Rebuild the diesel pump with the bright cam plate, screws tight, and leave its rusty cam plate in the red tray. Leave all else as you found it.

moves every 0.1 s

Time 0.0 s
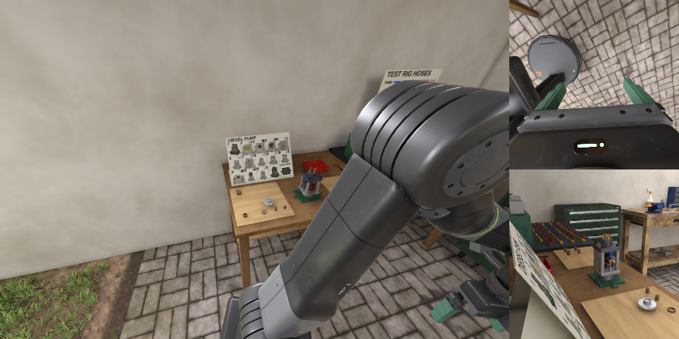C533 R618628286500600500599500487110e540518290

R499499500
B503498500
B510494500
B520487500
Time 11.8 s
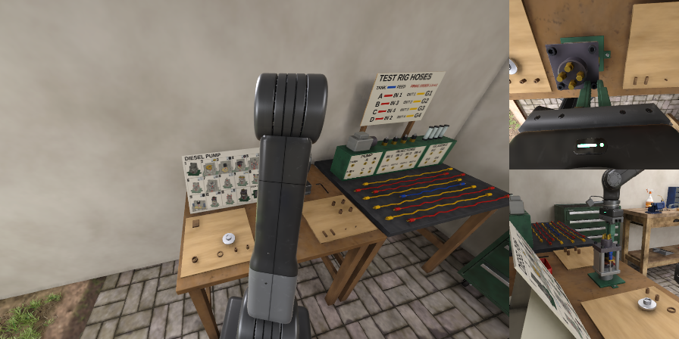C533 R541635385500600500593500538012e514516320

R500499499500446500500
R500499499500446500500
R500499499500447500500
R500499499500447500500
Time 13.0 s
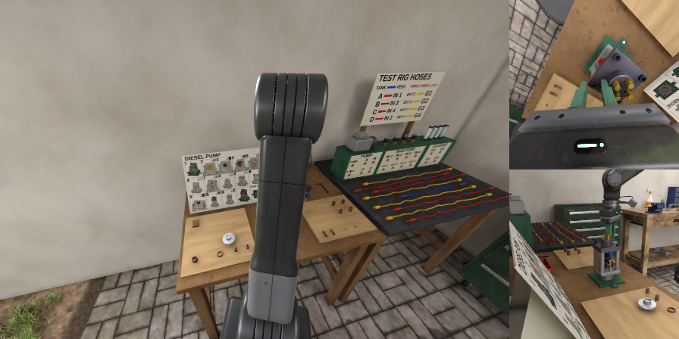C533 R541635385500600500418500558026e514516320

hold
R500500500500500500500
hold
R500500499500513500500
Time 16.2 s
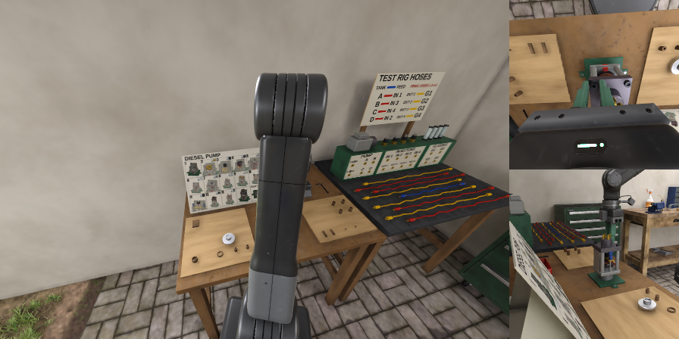C534 R540641382500600500404500472020e513521318

hold
hold
R500499500500499500481
hold
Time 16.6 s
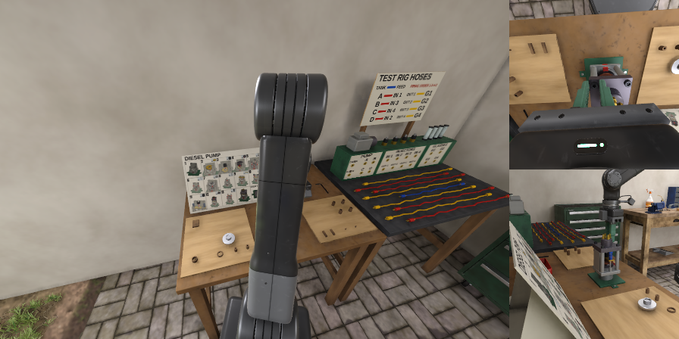C533 R541635385500600500404500473018e514516320

R499500499500500500500
hold
hold
hold
R500500499500488500500
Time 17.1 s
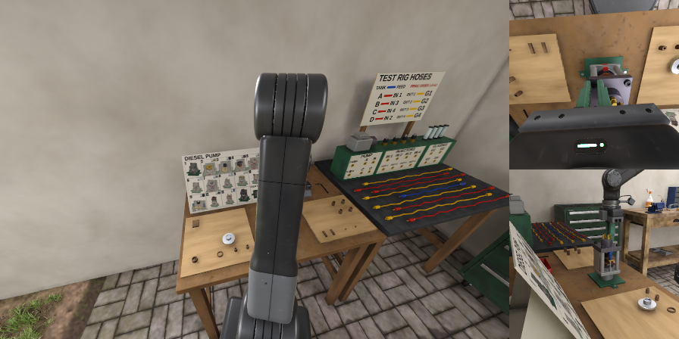C534 R540641382500600500405500469012e513521317

R500500499500466500500
R500500499500451500500
R500500499500447500500
R500500499500446500500
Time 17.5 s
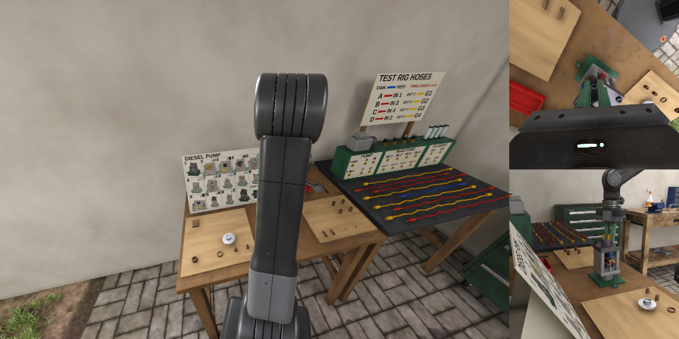C533 R541635385500600500449500414012e514516320

R500500499500446500500
R500500499500446500500
R500500499500446499500
R500500499500446499500
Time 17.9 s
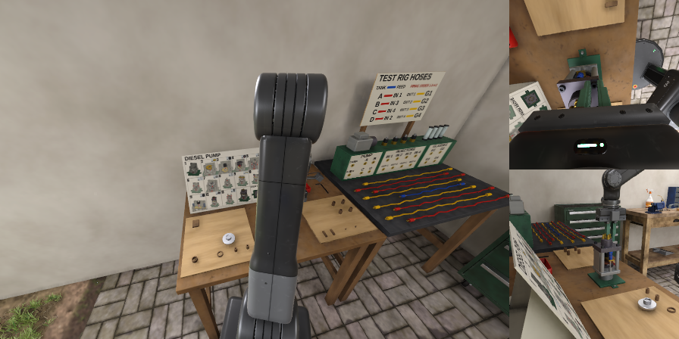C533 R541635385501600500529500404012e514516320

R500500499500446500500
R500500499499447500500
R500500499499447500500
R500500499500446500500
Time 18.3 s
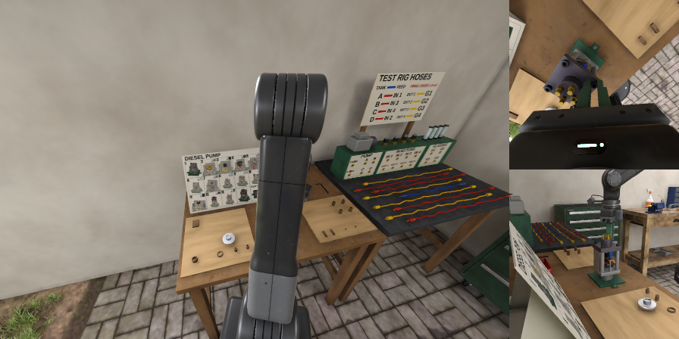C533 R541635385500600500585500448012e514516320

R500500499500446500500
R500500499500446500500
R500500499500446500500
R500500499500446500500
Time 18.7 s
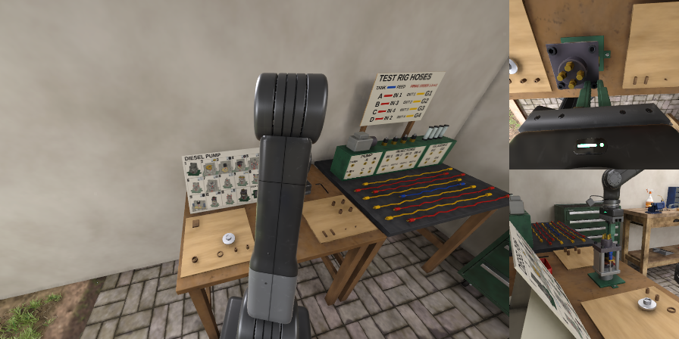C533 R541635385500600500593500538012e514516320

R500500499500446500500
R500500499500447500500
R500500499500447500500
R500500499500446500500
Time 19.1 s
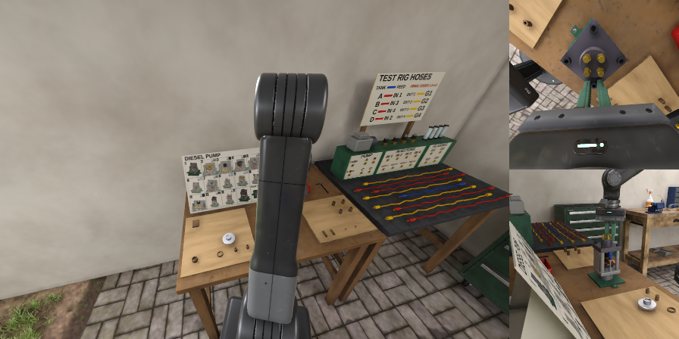C533 R541635385500600500535500594012e514516320

R500500499500446500500
R500500499500446500500
R500500499500446500500
R500500499500446500500
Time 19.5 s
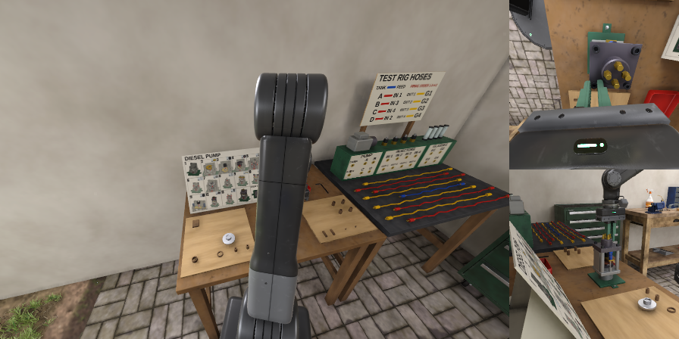C533 R541635385500600500463500593012e514516320

R500500499500446500500
R500500499500459500515
R500500499500481500508
hold
